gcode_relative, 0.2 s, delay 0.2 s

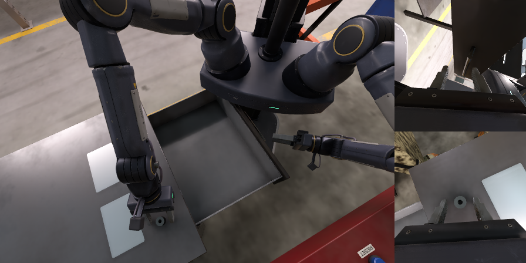R 635 -190 176, 46 21 -87, 42 -91 0, 55. L 217 118 40, 1 -98 -22, 21 -21 96, 50. Camera 571 -55 761, -37 -19 -91, -31 95 -7

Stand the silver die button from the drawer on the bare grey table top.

T1 G91 G1 X-2.2 Y-0.7 Z15.4 A0.0 B0.0 C0.0 S63.5
